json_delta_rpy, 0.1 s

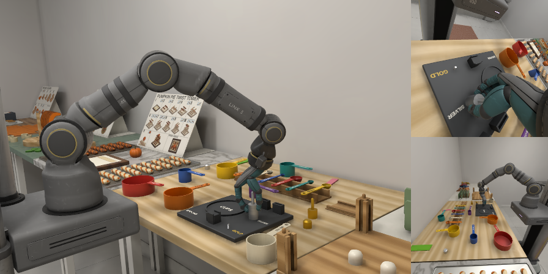R 459 -186 46, 8 -25 -97, -32 91 -26, 21, tips 13 23 104, 18 56 105, 3 56 105. Base. Camera -263 -960 444, 59 79 -19, 79 -61 -6

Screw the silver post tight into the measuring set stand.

{"arm": {"position": {"x": -0.4, "y": 0.4, "z": 0.0}, "rotation": {"roll": 0.0, "pitch": 0.0, "yaw": -8.0}, "grip": 0.07, "thumb": {"thumb_x": 0.1, "thumb_y": -1.6, "thumb_z": 0.3}}}
